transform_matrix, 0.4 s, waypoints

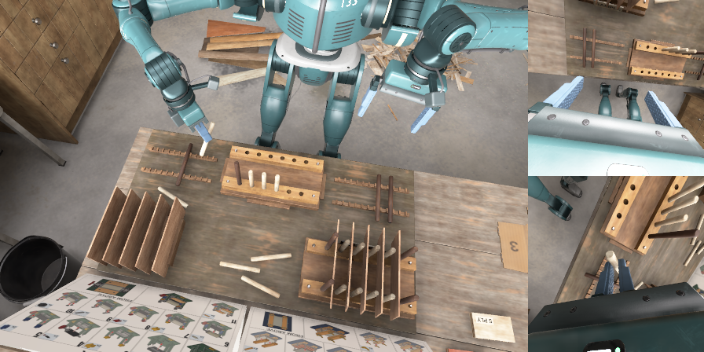R 467 -229 147, 8 32 -95, 69 67 28, 11. L 412 195 286, 17 -13 -98, -4 -99 13, 110. Base. Camera 893 35 874, -43 -11 -90, -24 97 0
right matrix: -0.720 0.690 0.075 0.467 0.674 0.668 0.316 -0.229 0.168 0.278 -0.946 0.147; gripper: 0.011
left matrix: 0.984 -0.038 0.173 0.412 -0.015 -0.991 -0.131 0.195 0.177 0.126 -0.976 0.286; gripper: 0.110
base: 0.000 0.000 0.000

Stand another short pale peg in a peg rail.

right matrix: -0.397 0.911 -0.110 0.454 0.736 0.388 0.555 -0.166 0.548 0.140 -0.825 0.162; gripper: 0.000
left matrix: 0.984 -0.038 0.173 0.412 -0.015 -0.991 -0.131 0.195 0.177 0.127 -0.976 0.287
